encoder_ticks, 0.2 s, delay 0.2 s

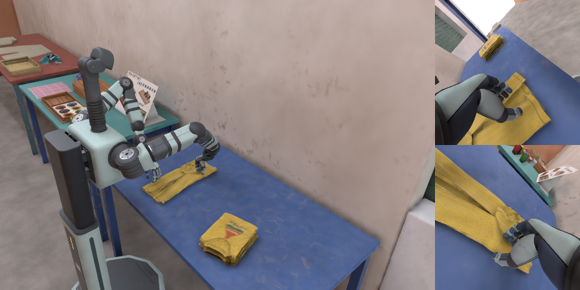R joints 107 14 28 75 0 -37 -83, 534 -89 50, -13 -9 -99, 14 98 -11, 34, tips 13 16 104, 17 63 105, 3 63 105, -11 63 102. L joints 118 16 37 136 2 14 -73, 276 -4 80, -12 -2 -99, -15 99 0, 34, tips 13 -16 105, 18 -63 105, 3 -63 105, -10 -63 102. Torso joints 735. Base. Camera -481 -1304 1151, 59 63 -51, 74 -68 2
3270,2208,2367,2906,2046,1622,1104,34,13,16,104,17,63,105,3,63,105,-11,63,102,3392,2232,2472,3595,2076,2204,1215,34,13,-16,105,18,-63,105,3,-63,105,-10,-63,102,735,0,0,2048

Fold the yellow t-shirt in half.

3235,2220,2345,2879,2027,1618,1078,35,13,15,104,17,63,105,3,64,104,-11,63,102,3392,2232,2472,3595,2076,2204,1215,34,13,-16,105,18,-62,105,3,-63,105,-11,-63,102,735,0,0,2048
